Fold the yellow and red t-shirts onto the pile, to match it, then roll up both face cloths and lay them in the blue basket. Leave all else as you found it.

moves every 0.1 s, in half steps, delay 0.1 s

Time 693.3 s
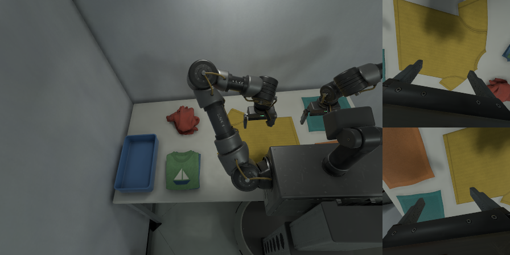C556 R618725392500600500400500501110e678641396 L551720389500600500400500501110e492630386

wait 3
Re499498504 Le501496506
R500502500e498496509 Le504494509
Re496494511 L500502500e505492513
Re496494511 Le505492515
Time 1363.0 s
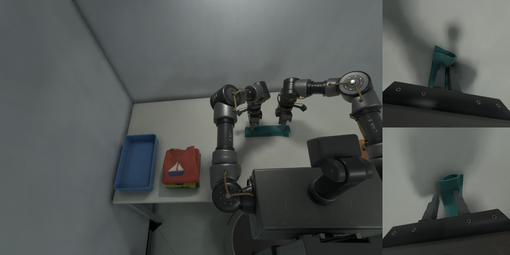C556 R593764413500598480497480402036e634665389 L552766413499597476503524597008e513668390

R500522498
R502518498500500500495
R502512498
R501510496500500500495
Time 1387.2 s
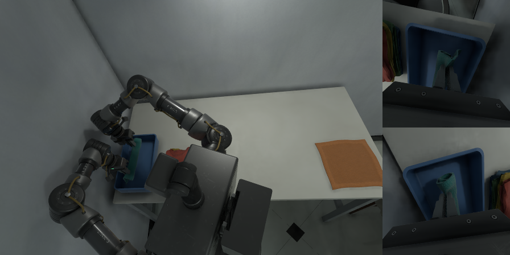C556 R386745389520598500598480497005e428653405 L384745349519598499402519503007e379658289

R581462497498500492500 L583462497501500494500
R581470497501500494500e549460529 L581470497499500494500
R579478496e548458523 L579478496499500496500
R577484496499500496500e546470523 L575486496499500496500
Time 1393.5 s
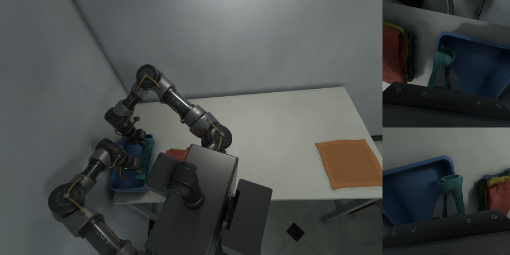C556 R399749388517598499598482497005e436651415 L398749348517598499402517504007e379660290

R496526501 L496526501
R496528501 L496526501
R496528501 L496526501
R494524499 L494524499e498510500
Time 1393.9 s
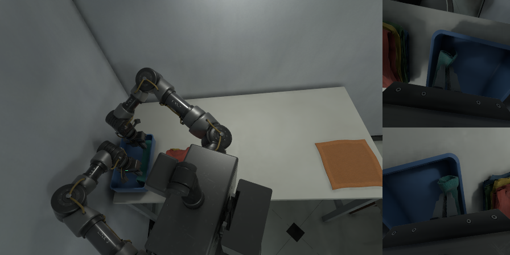C556 R398754388517598499598483497005e434655414 L397754348517598499402517504007e378664290

R494522499 L494522499e501508504
R490516500 L490518500
R486512501 L486514501
R480510500e486520493 L480510500
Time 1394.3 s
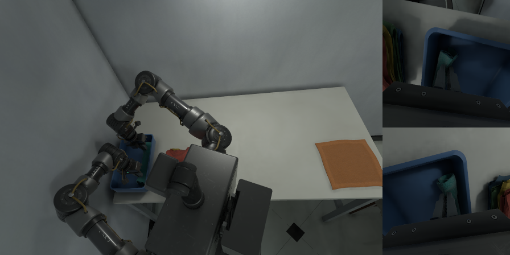C556 R397759388517598499598483497005e432659414 L396759349517598499402517504007e378666291

R473508499e484524491 L473506499
R467506501e480518484 L467506501
R464504502 L464504502
R457502501 L457502501
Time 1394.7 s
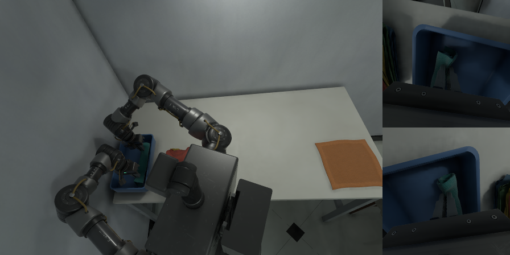C556 R392761389518598499598482497005e429662412 L391760349517598499402517504007e378667291

R457500501 L455502501
R469500500 L469502500
hold
L500500500500500502500
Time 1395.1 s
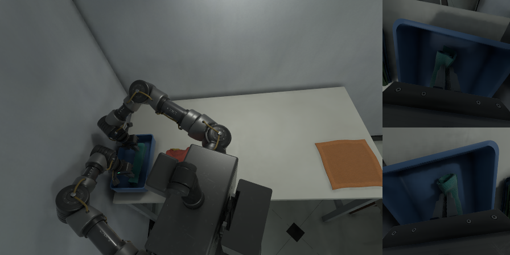C556 R384761389518598499598482497005e425664407 L383761349518598500402518504007e378668291

hold
L500498500
hold
R494502499500500502500 L492500500500500502500
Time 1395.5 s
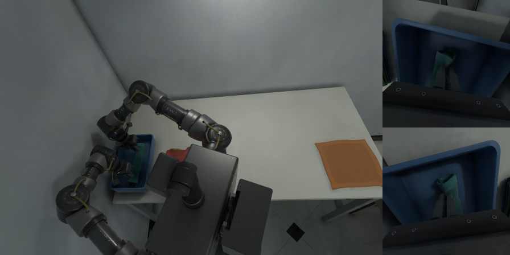C556 R384761389517598499598483497005e425664406 L383761349517599500402517504007e378668291

R482502502501500504500 L480502500501500504500
R472502502501500506500 L467502501499500506500
R467504501502500508500 L465504501500500508500
R469504500500500510500 L470504502500500508500
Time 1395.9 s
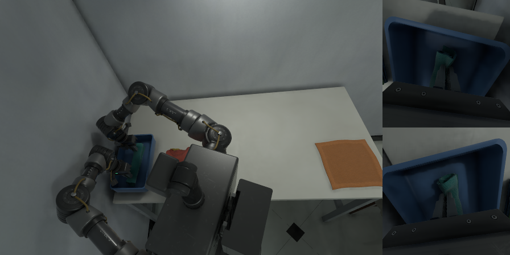C556 R381761389516599499599484496005e424664405 L380761349515599500401515504007e378668291

R474504501500500510500 L474504501500500510500
R476504501500500510500 L476504501500500510500
R478504501500500508500 L478504501502500510500
R482504500501500506500 L484504501
